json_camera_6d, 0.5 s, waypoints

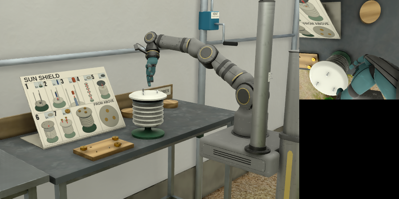R 0 -97 1723, -1 50 -87, 0 87 50, 39, tips 13 5 99, 13 76 102, 5 37 63. Base. Camera 1355, 0 -98 -22
{"arm": {"position": [0.000, -0.097, 1.723], "rotation": [-1.000, 0.000, 0.009, 0.005, 0.867, 0.497], "gripper": 0.039, "thumb": [0.013, 0.005, 0.099], "index": [0.013, 0.076, 0.102], "middle": [0.005, 0.037, 0.063]}, "base": [0.000, 0.000, 0.000]}

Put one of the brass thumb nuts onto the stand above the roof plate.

{"arm": {"position": [-0.023, -0.120, 1.668], "rotation": [-1.000, 0.004, -0.024, -0.016, 0.638, 0.770], "gripper": 0.025, "thumb": [0.013, 0.015, 0.090], "index": [0.013, 0.066, 0.091], "middle": [0.005, 0.037, 0.063]}, "base": [0.000, 0.000, 0.000]}
